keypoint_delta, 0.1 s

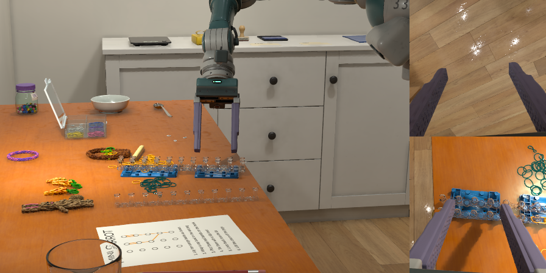R 22 345 1262, -3 79 -62, -100 0 4, 59. L 492 356 959, -5 100 -1, 25 2 97, 80. Camera 396, 0 25 97, 100 0 0

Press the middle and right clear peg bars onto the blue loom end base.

R504504500502500500502500500 L500500500
